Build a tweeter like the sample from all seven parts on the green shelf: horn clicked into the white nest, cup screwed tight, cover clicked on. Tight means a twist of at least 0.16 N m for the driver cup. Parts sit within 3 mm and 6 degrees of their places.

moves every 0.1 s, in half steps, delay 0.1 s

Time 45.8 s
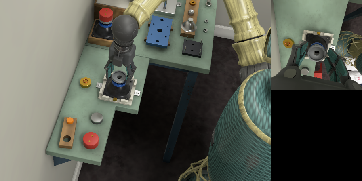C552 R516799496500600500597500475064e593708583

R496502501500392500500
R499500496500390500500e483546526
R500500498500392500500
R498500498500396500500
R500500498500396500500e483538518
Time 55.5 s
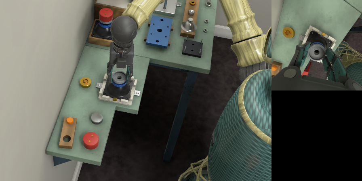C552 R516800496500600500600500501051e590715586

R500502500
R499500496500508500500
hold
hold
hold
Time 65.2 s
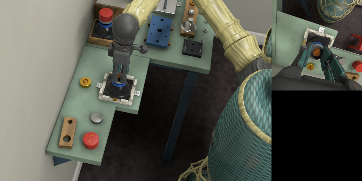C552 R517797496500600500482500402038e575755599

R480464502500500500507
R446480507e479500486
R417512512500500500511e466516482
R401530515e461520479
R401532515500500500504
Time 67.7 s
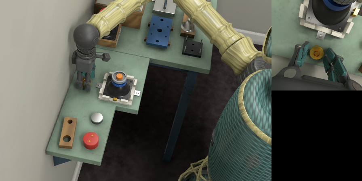C552 R485816501500600500482500402049e562765593

hold
hold
hold
R502474498
R502448498
R504420499
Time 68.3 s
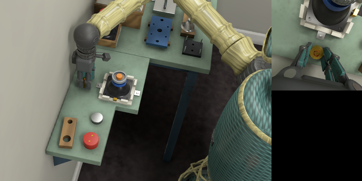C552 R485814501500600500482500402040e562764593

R510404498
R533406493e514462499
R561420490e524470509
R585442487e532476516
R597462485
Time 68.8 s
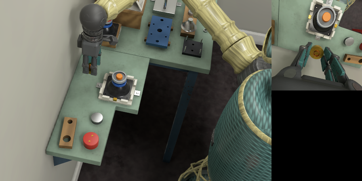C552 R492791500499600500482500402040e566754592

R598478483
R593490484
R561514490
R526534495
R506534499
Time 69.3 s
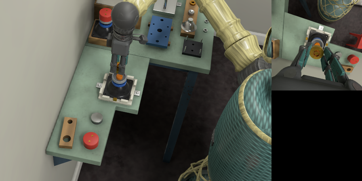C552 R516786496498600500482500402040e575750598

R502520500
hold
hold
hold
hold
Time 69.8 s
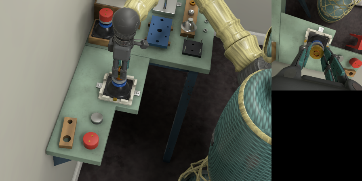C552 R516791496500600500482500402040e575752599

hold
R498512498
R498524498
R498522500
R498512500
R500506498
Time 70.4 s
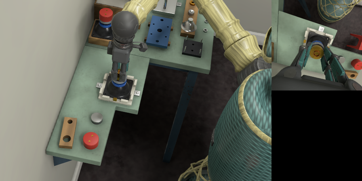C552 R516795496500600500482500402040e575754599

R502502498
R502502500
Re498510502
R500504500
R498506500
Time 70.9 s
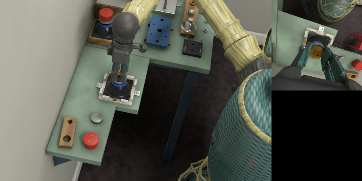C552 R516796496499600500482500402040e575755599

R500506498
R500506498
hold
hold
hold
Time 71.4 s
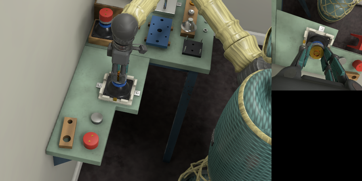C552 R516797496500600500482500402040e574756599

R500502500500502500516
hold
hold
hold
hold
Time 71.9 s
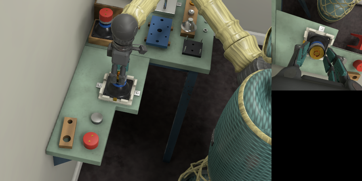C552 R516797496500600500481500402056e574756599

hold
R500474498
R496452491
R484458460
R468482431
R454508413
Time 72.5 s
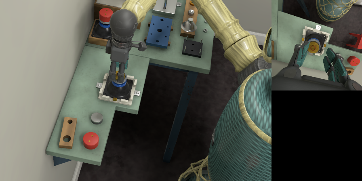C552 R514790491500600500481500402056e572751596

R453524407e421496430
R455532407e423504430
R456536409e429504428
R463550424e439516441
R472564442e453526456
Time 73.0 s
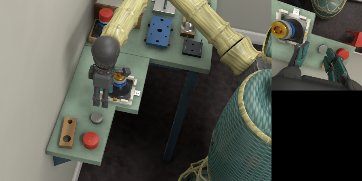C552 R501797467500600501481501402056e552749577

R484560469e473526479
R493546487498498500500
R500526498
R500514502
R502506500
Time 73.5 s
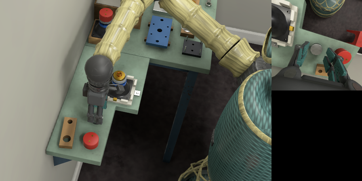C552 R498809461500600500482500402056e544755571

hold
hold
hold
R500514500
R500530500
R500532500
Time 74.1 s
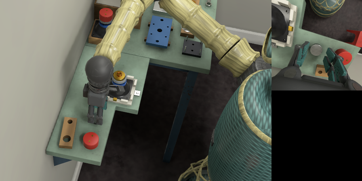C552 R498811461500600500482500402056e544756571

R500522500
R502512500
R502508500
hold
R500502498
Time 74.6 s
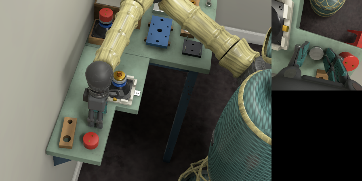C552 R498816461500600500482500402056e544758572

R500500498500500500475
hold
hold
hold
hold
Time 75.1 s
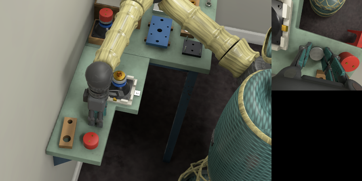C552 R498817461500600500482500402041e544758571

hold
R500476500
R500450500
R502422502
R505408507e514460499
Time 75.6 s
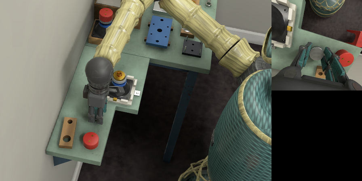C552 R498810461500600500482500402041e544755571

R513408526e525464515
R526420548e541470535
R536442570e556484554
R541458584e564496565
R544468589e568502568
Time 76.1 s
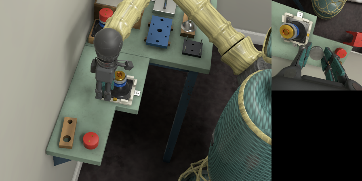C552 R505789473500600499482499402041e554747578

R544472587e572506567
R543480585e572512563
R539494576
R524516548
R508534519
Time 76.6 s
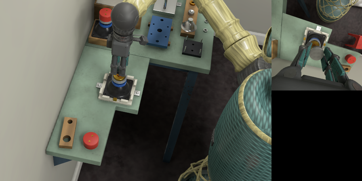C552 R516784495500600499482499402041e573750596

R500530502
R500516500
hold
hold
R500500498
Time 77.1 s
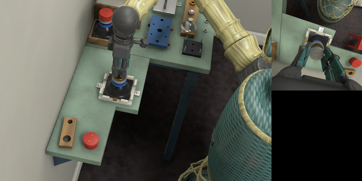C552 R516790496500600500482500402041e575752598

hold
hold
R500508498
R500516498
R500516498
R500510500
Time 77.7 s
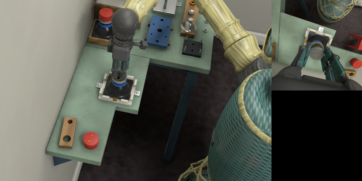C552 R516792496500600500482500402041e575753599

R500506500
R502502498
R502500500
hold
R500500500
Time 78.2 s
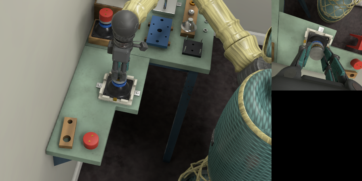C552 R516793496500600500482500402041e575754599

R498500498
R498504498
R500506500
R502504500
hold
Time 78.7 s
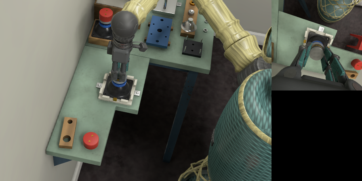C552 R516794496500600500482500402041e575754599

hold
R500500498500502500515
hold
R500500500500500500500
hold
hold
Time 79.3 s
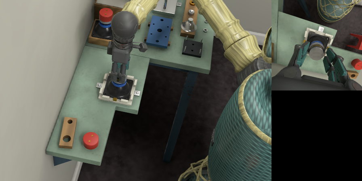C552 R516795496500600500481500402056e575754599

hold
R501478496
R498458490
R486466460500502500500e468480470
R473488426500504500504e439480447
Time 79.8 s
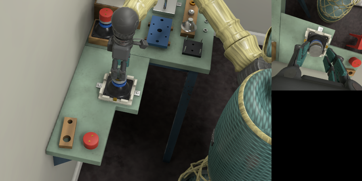C552 R516789495500600500481500402056e575752598

R465508407500506500500e426482433
R467516403500506500504e425486429
R467522405500506500500
R465522403500508502500
R465522403500508502500
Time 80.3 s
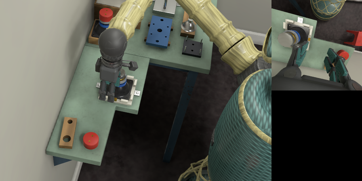C552 R506792470501600500475501403062e556747581

R465520403498506502504
R465522403498506500500e439504420
R465524405498506500500
R469532414498506500500
R476538429
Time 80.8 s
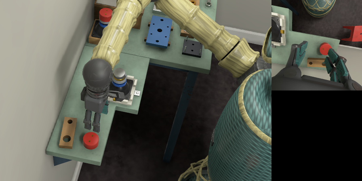C552 R497798444501600500469500405066e539746558

R486538460500502502500
R493534485
R500522498
R500512502
R500504500
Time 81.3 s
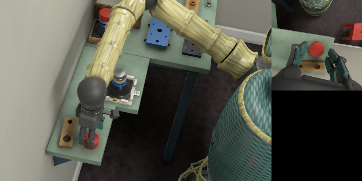C552 R494806437500600501468501405066e533748549

hold
R500500500
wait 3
R500516500
R500532500
R500534500
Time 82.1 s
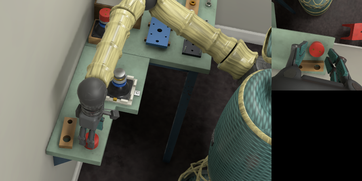C552 R494808437500600500468500405066e533749550

R500526500
R500516500
R500510500
hold
hold
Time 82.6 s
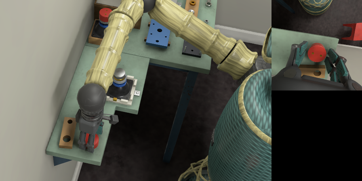C552 R494814437500600500468500405066e532752550

R500500498498500500476
hold
hold
hold
hold
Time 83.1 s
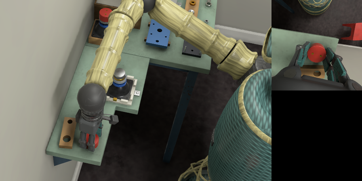C552 R494815437500600500468500405051e532753550

hold
R502476500
R502452502
R504426507e513470504
R508416519e519468513
